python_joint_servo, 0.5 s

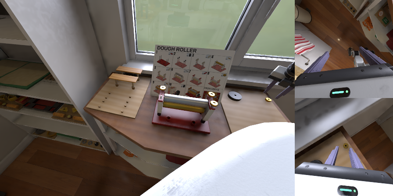R joints 81 106 -94 62 -98 62 -136, 192 -872 939, 4 -40 -91, -99 -11 0, 44. L joints 138 73 -124 120 108 -95 51, 359 340 1063, 0 0 -100, 13 -99 0, 128. Torso joints 392. Head -30 45. Camera 140 -41 1363, 61 -35 -71, -50 -87 0
right.servo_j([1.409, 1.845, -1.641, 1.075, -1.716, 1.079, -2.367])
right.gripper.move(0.044)
left.servo_j([2.417, 1.266, -2.162, 2.086, 1.883, -1.655, 0.890])
left.gripper.move(0.128)
torso.move(0.392)
head.move(-0.522, 0.785)

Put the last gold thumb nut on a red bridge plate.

right.servo_j([1.396, 1.793, -1.760, 0.965, -1.626, 0.954, -2.415])
left.servo_j([2.417, 1.265, -2.162, 2.086, 1.883, -1.655, 0.891])
head.move(-0.520, 0.785)
